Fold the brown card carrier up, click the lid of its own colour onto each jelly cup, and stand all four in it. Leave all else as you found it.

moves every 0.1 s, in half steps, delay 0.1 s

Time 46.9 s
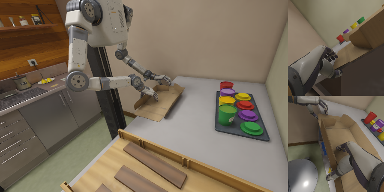C529 R490624459485597521596509527096t515488623i521605624m505607624r484612621l472604602e410551395 L536629519553577465436564542046t515483625i521423625m504422625r488422622l472420609e440554569

Rt500501500m495496503r501499500
Rr502496501
Rm495495503r503495501 L504502498
hold
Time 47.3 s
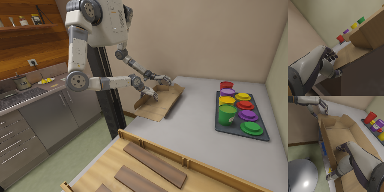C529 R490624459485597521596509527096t515489623i521605624m505607625r486610621l472604602e411551395 L536629519553577465436564542046t515483625i521423625m504422625r488422622l472420609e440554569

Rr501496501
Rt500501500m494495503r501497500
hold
Rt500502500r500498500
Rt500502500r499500500
Rt500503500
Rr500501500
Rt500501500 L504480498
Rr500501500 L504448495
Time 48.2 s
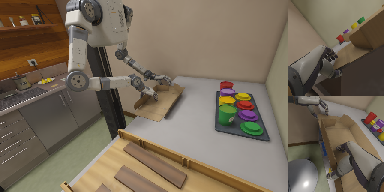C529 R490623459485597521596509527096t516492623i521605624m504607625r488606621l472604602e411551395 L536628519553577465436564542046t515483625i521423625m504422625r488422622l472420609e440554569

L501418490503500503500
Rm494495504 L496408480503500505500
Rt498501501 L491406468505500507500
L485412456505500510500
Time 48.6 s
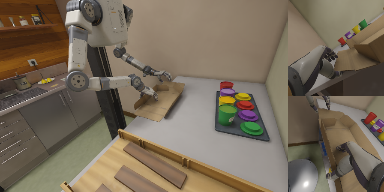C529 R490623459486597521596508527096t518491623i521605624m504608625r488607621l472604602e410551395 L535614517552578466434562543048t515486625i521423625m504422625r488422622l472420609e434548577

Rm495493503 L479422442508500512500t500496499
Rt495504501m496492503 L472434431510500513500
Rm496492502 L467448422510500513500t501495500
L460462415508500515500
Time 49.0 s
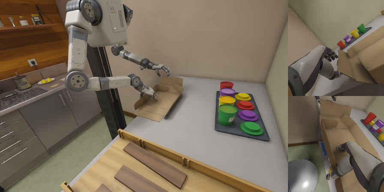C529 R490623459486597521596508527096t515491623i521605624m504607626r488607621l472604602e410551395 L530599507546584470430555546048t514485624i521423625m504422625r488423622l472420609e430545578

L464480419511500520500e505516476
L474498430516500527500e530524481
Rt500501500 L488510447521500531500e550532488
L494516464521500534500e558534484
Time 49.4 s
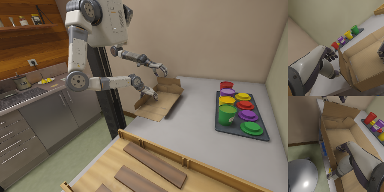C529 R490623459485597521596509527096t514491623i521605624m504607625r488607621l472604602e411551395 L523596493533592478423540550045t514482624i521423625m504422625r488423622l472420609e433549573

Rt501501500m495493503 L497520476522502535500t502499500e561534484
L496524483522502535500t503499500e561530478
L498524487521510531500e566524491
L501524493516522522500t503502500
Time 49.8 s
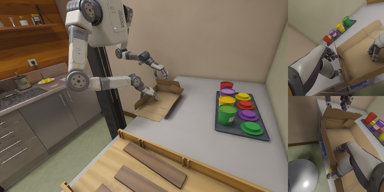C529 R490623459485597521596509527096t515492623i521605624m504607625r488607621l472604602e411551395 L521599489512599492418515555043t515481624i521422625m504422625r488423622l472420609e445555570

Rt500501501 L504520495510534513500t501502500i501501500
L506518500505540507500t499502500i501502500
L507514498502542504500
Rt500501500 L508514499502542501500i501503500
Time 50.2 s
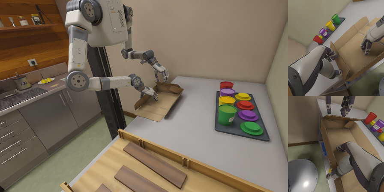C529 R490623459485597521596509527096t515491623i521605624m504607625r488607621l472604602e411551395 L521602489504600496431506572046t516483624i521421625m504422625r488423622l472420609e460554578

L507512498502532501500
hold
Rt500501500m495493503 L501506498500506503500
hold
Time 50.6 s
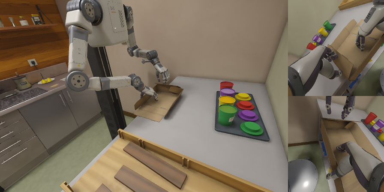C529 R490623459486597521596508527096t516491623i521605624m504606625r488607621l472604602e411551395 L521603488503600496445505583046t515483624i521422625m504422625r488423622l472420609e468552583

Li501502500
Li501502500
L501506498500500500500
hold
hold
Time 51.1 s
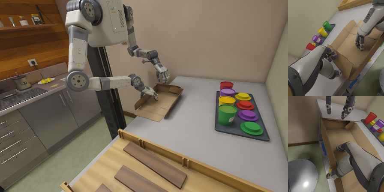C529 R490623459486597521596508527096t516492623i521605624m504606625r488607621l472604602e411551395 L521603488503600495445505584045t515483624i521423625m504422625r488423622l472420609e468552583

L503504500
hold
L503506500502504501500i501501500
L505508497502516501500
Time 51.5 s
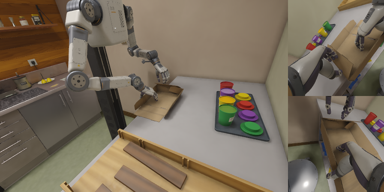C529 R490623459486597521596508527096t516492623i521605624m504606625r488607621l472604602e411551395 L521603489503600496446505584045t515483624i521423625m504422625r488423622l472420609e469552583

L508512497500530500500
L508514497500540500500
L510514498500542500500i501500500
Rm495493502 L510514498502542501500i501500500
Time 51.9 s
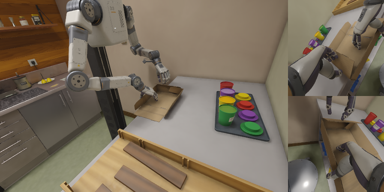C529 R490623459486597521596508527096t516492623i521605624m504606625r488607621l472604602e411551395 L522604488502600495463505593045t515483624i521424625m504422625r488423622l472420609e481548587

L510514495500542503500
Rt499500500 L510516495500542503500i500499500
Rm495493503 L512516495500542500500
L512516495500542500500
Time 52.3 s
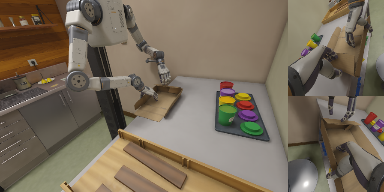C529 R490623459485597521596509527096t516492623i521605624m504606625r488607621l472604602e411551395 L524606488500600495490505599045t515483624i521424625m504422625r488423622l472420609e495543588

L512516495500542500500
L512518495499542502500
L514518493496540502500
L514518493493540505500i501499501
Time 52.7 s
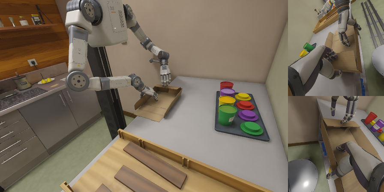C529 R490623459485597521596509527096t516491623i521605624m504607625r488607621l472604602e411551395 L525608487499600494517506598045t515483624i521423625m504422625r488423622l472420609e505540585

L514518493490540505500
Rm495493504 L514518493490540505500
L512522492489538504500
L511528494486532507500
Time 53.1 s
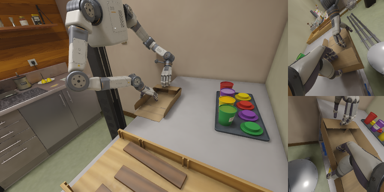C529 R490623459485597521596509527096t516492623i521605624m504606625r488607621l472604602e411551395 L527610486493599488542513590045t515483624i521423626m504423625r488423622l472420609e510541579

Rm495493503 L510532495482526508500
L507520498477514514500
L506506500477506514500i499500500m500498502
L506506500493500505500
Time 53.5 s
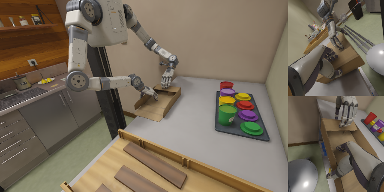C529 R490623459486597521596508527096t516492623i521605624m504606625r488607621l472604602e411551395 L528613485484596477553528580045t515483624i522422626m504424624r488423622l472420609e509544575

L504514495513498490500
L502522494527498484500
L502522494528500482500m499499501
L504516495519500487500
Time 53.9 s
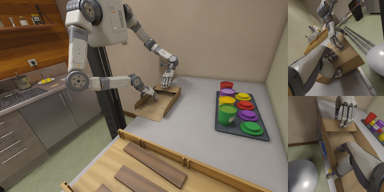C529 R490623459486597521596508527096t515492623i521605624m504606625r488607621l472604602e411551395 L528615485489598484554519582046t515483624i521422626m504423625r488423622l472420609e511543574

hold
hold
hold
hold
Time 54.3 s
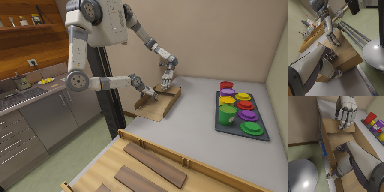C529 R490623459486597521596508527096t515492623i521605624m504606625r488607621l472604602e411551395 L528616485493599490555512582046t515483624i521422626m504422626r488423622l472420609e512543574

Lm500501499
Rm495493502
hold
Li500501499
Lm501502500
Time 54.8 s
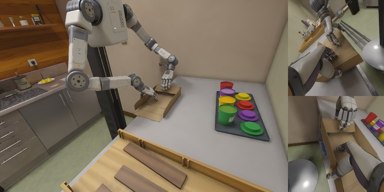C529 R490623459485597521596509527096t515492623i521605624m504607625r488607621l472604602e411551395 L528616485493599490555512582046t515483624i521422625m504421625r488423622l472420609e512543574

L504510501505498497500m501503500
Rm495493503 L506518502515498492500
L507526504522500487500
L508530507526500485500
L511530509524500484500m500502501
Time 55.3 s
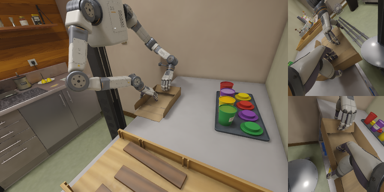C529 R490623459485597521596509527096t515492623i521605624m504607625r488607621l472604602e411551395 L528619485499600499555502583045t515483624i521423625m504422625r488423622l472420609e513543572

L511532512522500487500m500502501
L511528509516500490500
Li501500501
Lm499502500
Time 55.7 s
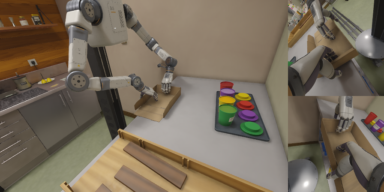C529 R490623459485597521596509527096t515492623i521605624m504607625r488607621l472604602e411551395 L530623488507599511555487583045t515483624i521423625m504423626r488423622l472420609e514543570

Rm495492504
Li500501500
hold
Lt501492500i499499499m500499499r500507500
Rt500501500 Lt501484501m500499500r498507502
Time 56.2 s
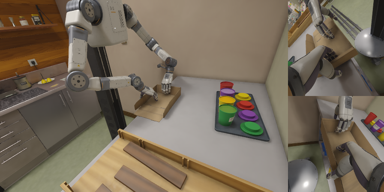C529 R490623459486597521596508527096t515492623i521605624m504606626r488607621l472604602e411551395 L530623488508599511555486582044t516482624i521422626m504423625r488424622l472420609e514543570

Lt501484501i500509501m500508501r498507502
Lt501485500i502507502r496507502
Li502507501r497508501
Lt500493499i502507501r498510500
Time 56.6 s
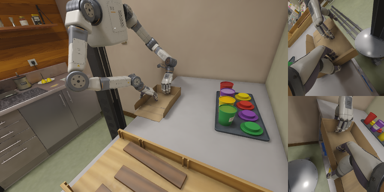C529 R490623459486597521596508527096t516492623i521605624m504607626r488607621l472604602e411551395 L529623487508599511555487582025t517466626i522426627m504426627r484427625l471421609e514543570

Rm495492502 Lt501488497i502507501r500512499
Lt500486496
Lt499485495i500507500
Lt498484495i499509499r501510498
Lt498483494
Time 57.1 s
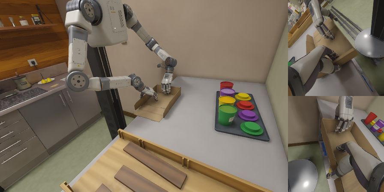C529 R490623459485597521596508527096t516492623i521605624m504607625r488607621l472604602e411551395 L529623487507599511556487582024t516466626i524427629m504427627r483429626l471421609e514543570

Lt498482494
hold
hold
hold
L510508506496498505500t500490497i497521496m501506498r505514495l502510500
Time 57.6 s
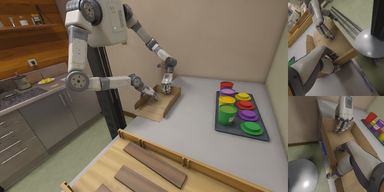C529 R490623459485597521596509527096t516492623i521605624m504607625r488607621l472604602e411551395 L529623487507599511555487582024t516465626i524427629m504427627r483429626l471421609e514543570

Rm495491503 L510508506491498508500t502476490i497528492m501510496r505515495l502520500
L509508508485498511500t504463482i497533489m501512495r504516495
L511508509484498510500t504459478i497532488r502512496
L511506509482498511500t504460479m500508497l501503499
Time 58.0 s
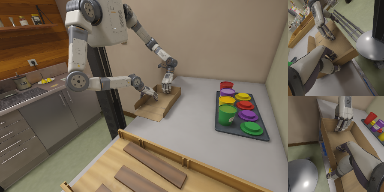C529 R490623459485597521596509527096t516492623i521605624m504607625r488607621l472604602e411551395 L529623487502600504556496583017t516465625i523433628m505432625r486433624l472438610e513543571

L510504506482498511500i499528490m500506499l501504499
L509504502481498513500t505466482m500503500l502504499
L505502497482500511500t504470484i501521492m500504499r501507498l501504499
L501502498489500509500
